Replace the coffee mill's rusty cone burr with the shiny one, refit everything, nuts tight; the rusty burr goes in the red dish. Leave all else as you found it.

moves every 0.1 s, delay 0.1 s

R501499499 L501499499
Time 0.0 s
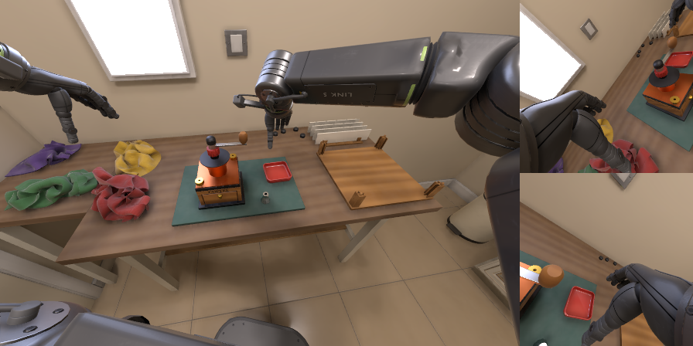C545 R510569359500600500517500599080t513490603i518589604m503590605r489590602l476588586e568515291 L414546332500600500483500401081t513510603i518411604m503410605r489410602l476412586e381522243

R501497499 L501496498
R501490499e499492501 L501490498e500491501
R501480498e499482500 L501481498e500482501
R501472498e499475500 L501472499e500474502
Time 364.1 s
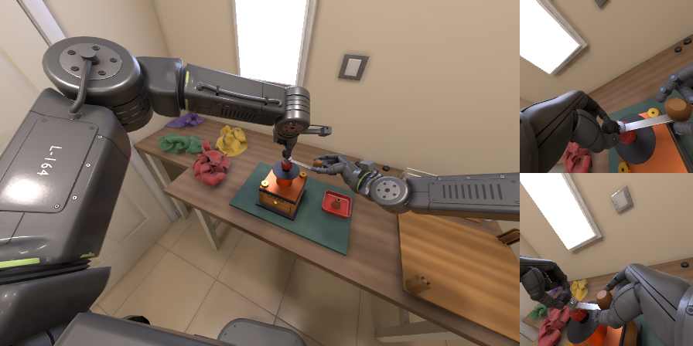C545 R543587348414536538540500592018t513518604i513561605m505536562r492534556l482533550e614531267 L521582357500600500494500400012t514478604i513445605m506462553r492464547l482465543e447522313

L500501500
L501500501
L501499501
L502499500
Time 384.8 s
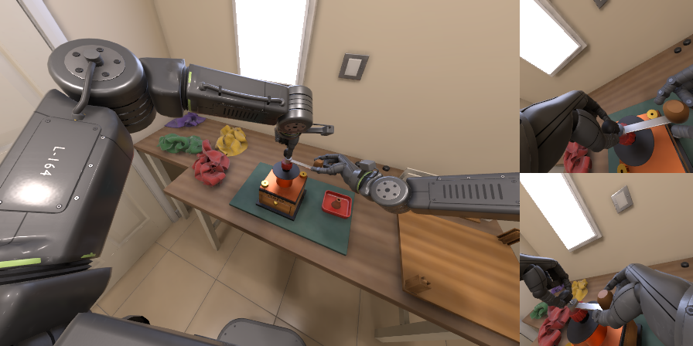C545 R543586348414536538540500592018t513518604i513561605m505536562r492534556l482533550e614531267 L522582356500600500494500400012t513477605i513445605m506462553r492464547l482465543e448522314

L499499498
L499501498
hold
L499502499
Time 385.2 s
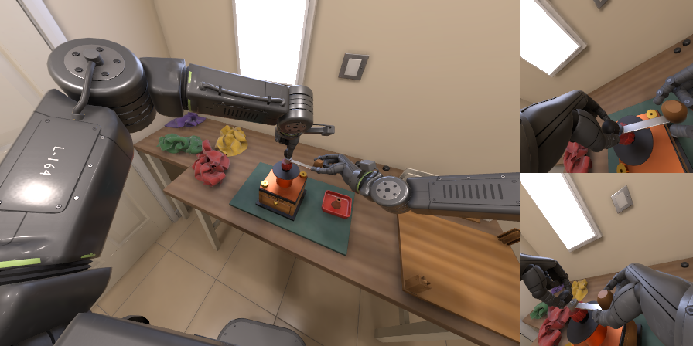C545 R543586348414536538540500592018t513518604i513561605m505536562r492534556l482533550e614531267 L523582356500600500494500400012t513478605i513445605m506462553r492464547l482465543e448522314

hold
hold
L498501500t502488497
L498500499
L499499498
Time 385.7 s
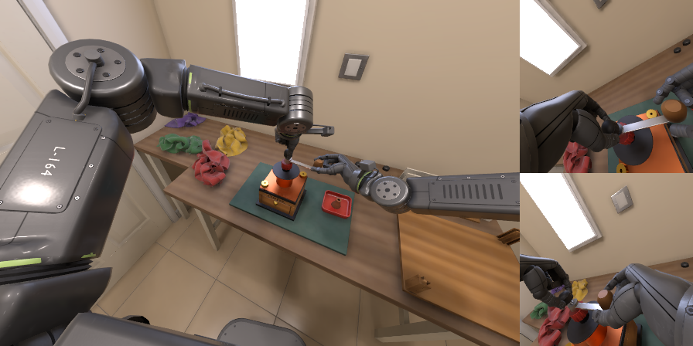C545 R543586348414536538540500592018t513518604i513561605m505536562r492534556l482533550e614531267 L522582356500600500494500400012t513478605i513445605m506462553r492464547l482465543e448522314

hold
L499498498
L499498497
L499499497
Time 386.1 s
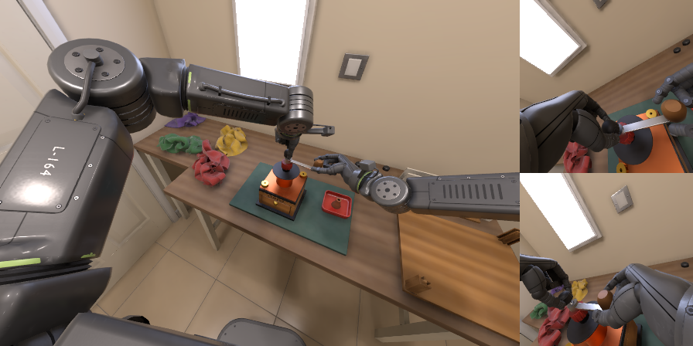C545 R543586348414536537540500592018t513518604i513561605m505536562r492534556l482533550e614531267 L523582356500600500494500400012t513478605i513445605m506462553r492464547l482465543e448522313

L499500498
L499501499
L499502500
hold
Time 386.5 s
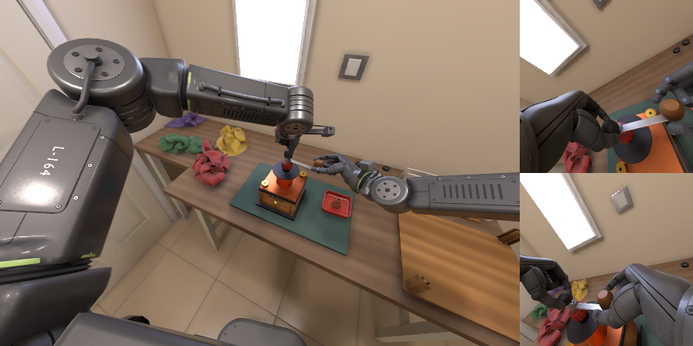C545 R543586348414536538540500592018t513518604i513561605m505536562r492534556l482533550e614531267 L523582356500600500494500400012t513478605i513445605m506462553r492464547l482465543e448522314

hold
L498501499
L498500498
L497499498
hold
L498498498
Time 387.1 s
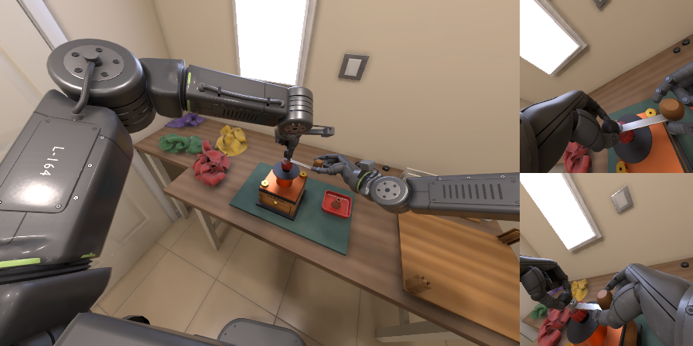C545 R543587348414536538540500592018t513518604i513561605m505536562r492534556l482533550e614531267 L522582355500600500494500400012t513478605i513445605m506462553r492464547l482465543e448522314

L498498498
L497498499
L497497499
L497498499
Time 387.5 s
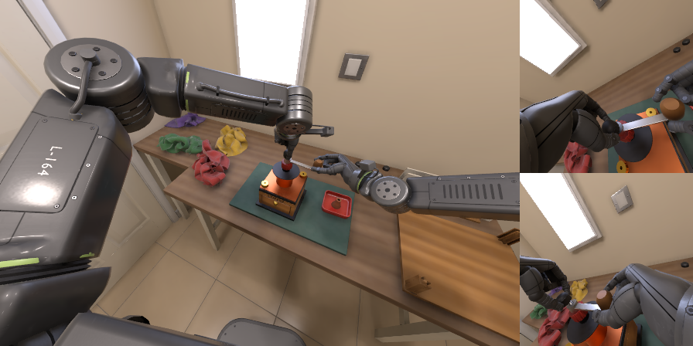C545 R543586348414536538540500592018t513518604i513561605m505536562r492534556l482533550e614531267 L522582355500600500494500400012t513478605i513445605m506462553r492464547l482465543e447522313

hold
L499501499
hold
L499502499
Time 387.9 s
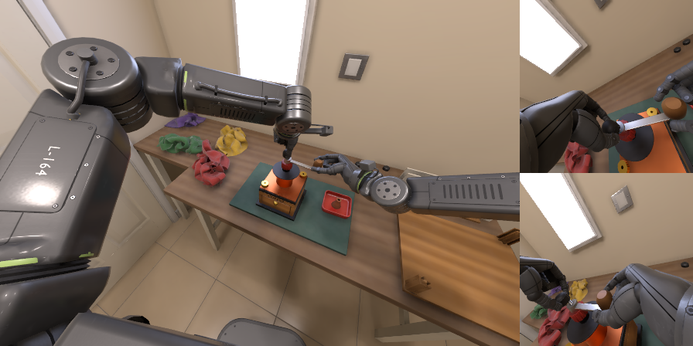C545 R543586348414536538540500592018t513518604i513561605m505536562r492534556l482533550e614531267 L521582355500600500494500400012t513478605i513445605m506462553r492464547l482465543e447522313

hold
L499502498
hold
hold
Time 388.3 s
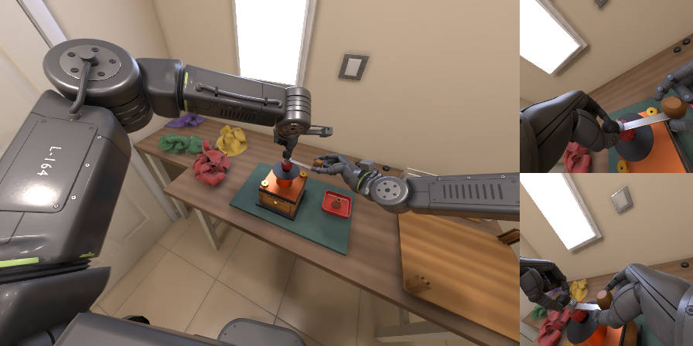C545 R543586348414536538540500592018t513518604i513561605m505536562r492534556l482533550e614531267 L522582355500600500494500400012t513478605i513445605m506462553r492464547l482465543e447522314

L500501500
L499500500
L498499500
hold
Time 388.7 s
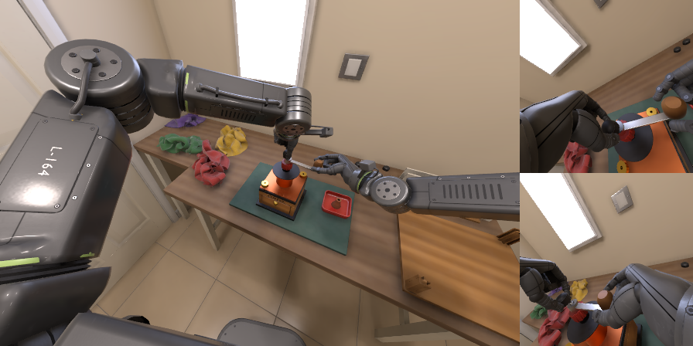C545 R543586348414536538540500592018t513518604i513561605m505536562r492534556l482533550e614531267 L522582355500600500494500400012t513478605i513445605m506462553r492464547l482465543e447522314

hold
hold
L499497499
L499495499e502494497
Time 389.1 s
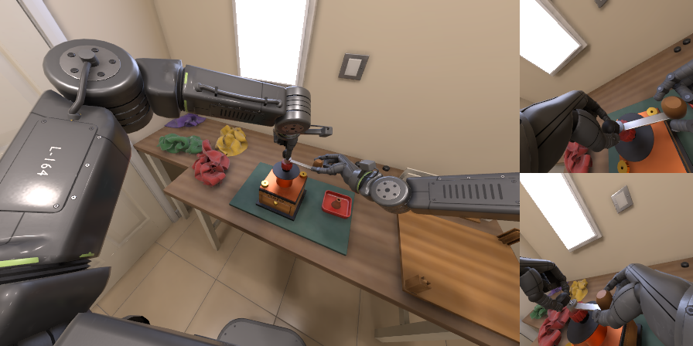C545 R543586348414536538540500592018t513518604i513561605m505536562r492534556l482533550e614531267 L521582355500600500494500400012t513478605i513445605m506462553r492464547l482465543e447522314

L499493499e503490495
L499492499e503489495
Le502493497
L499496499
